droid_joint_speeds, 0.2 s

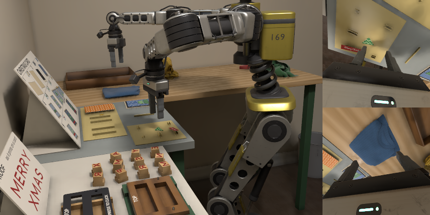R joints 92 15 -89 26 -91 93 -169, 627 -244 148, -1 0 -100, 0 -100 0, 110. L joints 95 61 -113 126 -99 73 -78, 342 229 53, 1 -1 -100, 59 -81 1, 54. Torso joints 407. Base. Camera 100 1323 419, 19 -94 -30, -98 -19 -5

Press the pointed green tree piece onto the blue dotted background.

[0.00, -0.01, 0.00, -0.03, 0.00, 0.00, -0.01, 0.00, -0.08, 0.33, -0.09, 0.09, -0.19, -0.04, -0.09, 0.51, 0.000, 0.000, 0.000, 0.00]
